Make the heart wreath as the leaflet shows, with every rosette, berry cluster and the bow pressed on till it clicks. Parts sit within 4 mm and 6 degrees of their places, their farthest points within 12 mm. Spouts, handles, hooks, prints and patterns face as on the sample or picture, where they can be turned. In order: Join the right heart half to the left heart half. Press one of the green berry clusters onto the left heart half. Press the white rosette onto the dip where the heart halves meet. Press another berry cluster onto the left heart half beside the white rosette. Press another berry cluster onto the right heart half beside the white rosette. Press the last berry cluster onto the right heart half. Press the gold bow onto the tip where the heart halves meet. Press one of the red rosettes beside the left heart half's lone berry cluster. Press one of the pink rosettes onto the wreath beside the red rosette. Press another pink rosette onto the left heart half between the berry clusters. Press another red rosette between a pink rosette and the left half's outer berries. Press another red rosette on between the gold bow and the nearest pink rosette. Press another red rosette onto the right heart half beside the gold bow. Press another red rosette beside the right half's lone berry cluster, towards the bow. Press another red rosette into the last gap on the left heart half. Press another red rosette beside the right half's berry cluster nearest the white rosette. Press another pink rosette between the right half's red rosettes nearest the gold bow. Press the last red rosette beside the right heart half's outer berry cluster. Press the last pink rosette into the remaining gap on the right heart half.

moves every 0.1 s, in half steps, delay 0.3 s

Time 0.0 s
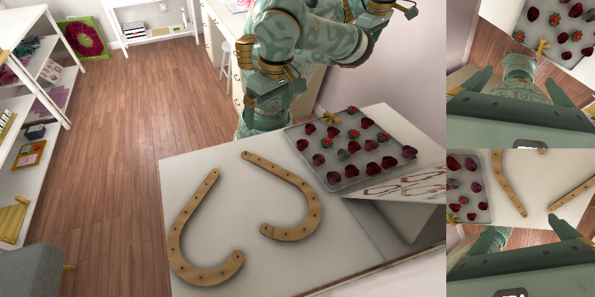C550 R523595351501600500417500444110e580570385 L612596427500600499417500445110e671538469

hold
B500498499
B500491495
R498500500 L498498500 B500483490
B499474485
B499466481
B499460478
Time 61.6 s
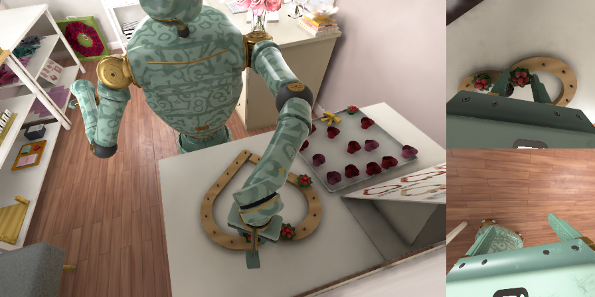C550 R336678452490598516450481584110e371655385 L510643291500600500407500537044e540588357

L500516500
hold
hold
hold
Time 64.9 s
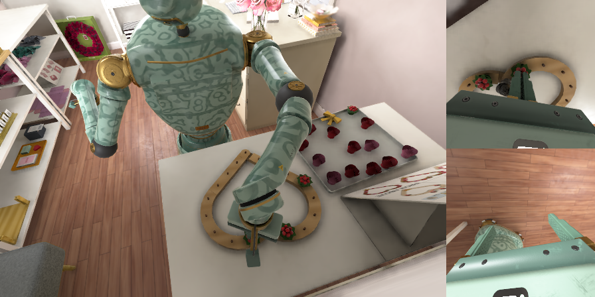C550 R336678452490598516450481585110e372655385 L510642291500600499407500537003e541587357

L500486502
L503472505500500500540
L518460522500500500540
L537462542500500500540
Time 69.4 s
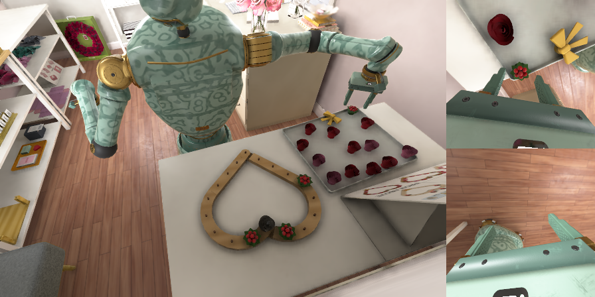C550 R336678452490598516450481584110e371655385 L626645416500600500407500536062e589605477

L500506500
hold
hold
L499486502
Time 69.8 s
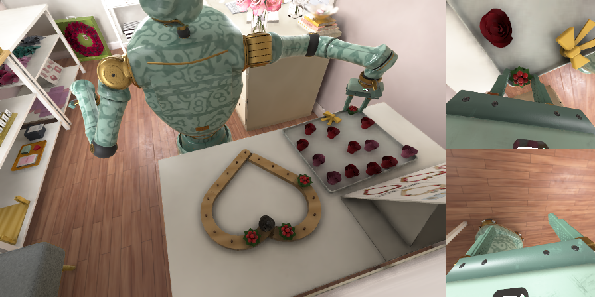C550 R336678452490598516450481585110e371655384 L626650416500600500407500536045e588609477

L498468500
L498442499
L493424496e515464494
L468428479
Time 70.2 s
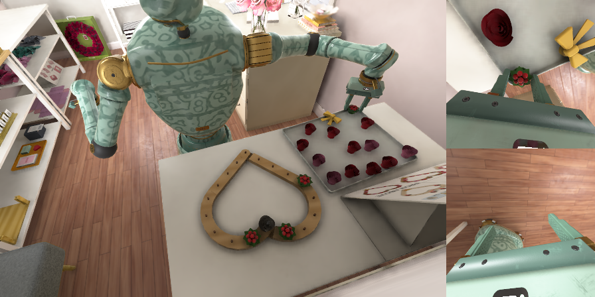C550 R336678452490598516450481585110e371655384 L626648416500600500407500536044e588608477

L443444461
L421470447e513470486
L411492442e515482478
L409500440e520486466
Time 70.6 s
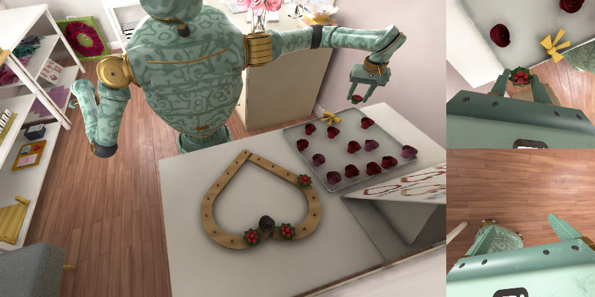C550 R336678452490598516450481585110e372655385 L621634413501600500407501536044e590600476

L408500438e523484461
L409498440e526482448
L407500439e528484439
L407500439e529484425
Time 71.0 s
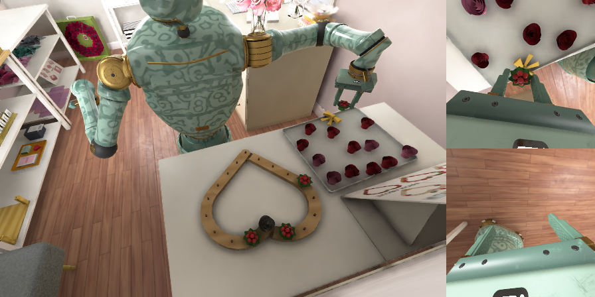C550 R336678452490598516450481585110e371655385 L602631400501600500407501536044e594595471

L407500441
L408500438
L408500438
L408500438500500500500
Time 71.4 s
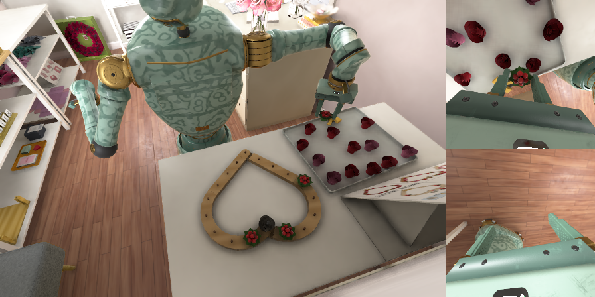C550 R336678452490598516450481585110e371655385 L581631387501600500407501536044e600591458

L408500438
L408500438
L409500440
L407500439e469480382
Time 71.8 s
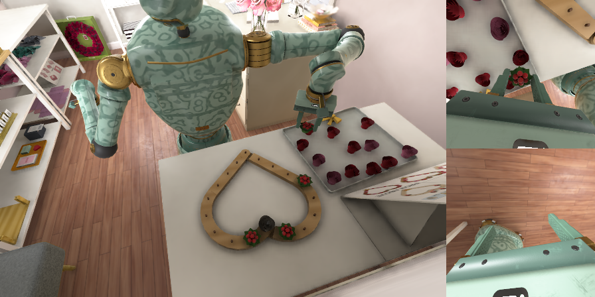C550 R336678452490598516450481584110e372655385 L561632374501600501407501536044e604587434

L407500439
L408498438
L410500438
L408500438
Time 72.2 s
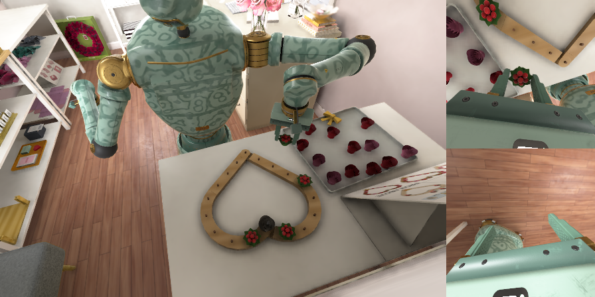C550 R336678452490598516450481584110e372655385 L541632361501600501407500536044e599584407

L408500438
L408500436
L408500436
L408500438
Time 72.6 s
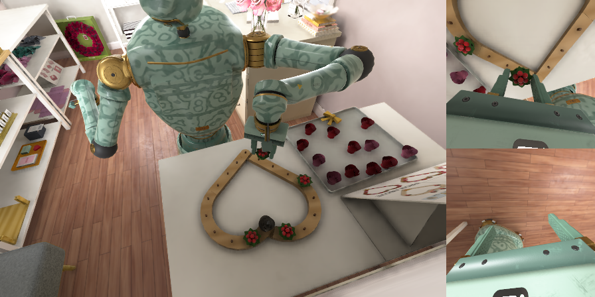C550 R336678452490598516450481584110e371655385 L521632348500600501407500537044e586581385

L408500438e409502442
L410500438496500499500e407508449
L411500440
L421502446
